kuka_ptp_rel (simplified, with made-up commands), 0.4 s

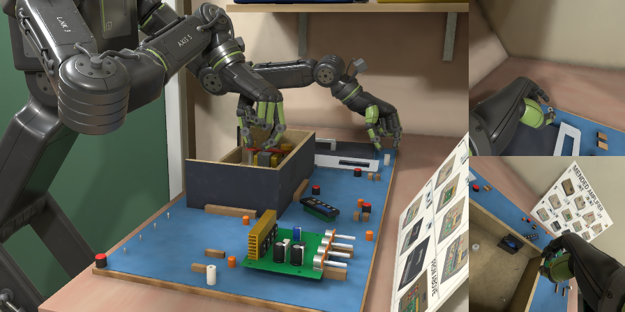R joints 49 44 -60 128 28 -107 73, 429 -197 149, -4 -13 -99, 97 -25 -1, 16, tips 15 31 124, 24 62 125, 6 63 126, -10 41 66, -21 39 60. L joints 44 8 -25 60 9 -55 59, 696 135 61, 23 -40 -89, -87 -49 0, 13, tips 15 -27 124, 15 -67 125, 7 -43 74, -10 -40 66, -21 -39 60. Torso joints 443. Base. Camera 532 -1081 390, -16 94 -29, 99 16 -1

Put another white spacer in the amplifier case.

R: PTP_REL {A1 -2.14, A2 12.28, A3 2.86, A4 0.92, A5 2.82, A6 2.49, A7 -2.70}
R: GRIP(16.1)
L: PTP_REL {A1 -0.02, A2 -0.04, A3 -0.02, A4 -0.24, A5 -0.03, A6 0.24, A7 0.00}
SET_torso({t1 1.3})
